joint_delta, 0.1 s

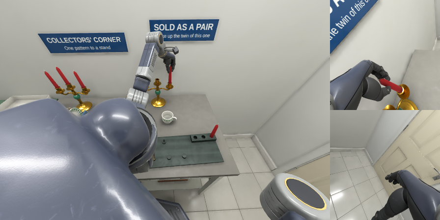R joints -26 72 86 123 -39 -103 -86, 398 -338 192, 0 0 -100, 100 0 0, 96, tips 15 -12 123, 21 106 124, 4 106 125, -13 107 122, -28 104 102. L joints 63 72 -25 55 39 -85 -15, 516 641 283, 3 1 -100, -93 -37 -4, 9, tips 15 -35 124, 24 -60 125, 6 -58 125, -10 -43 56, -22 -42 51. Torso joints 621. Base. Head 55 46. Camera 80 68 663, 39 57 -72, 82 -57 0

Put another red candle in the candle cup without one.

L501489499502497508496491t502490497i498507497m500503499r500500500l500500500
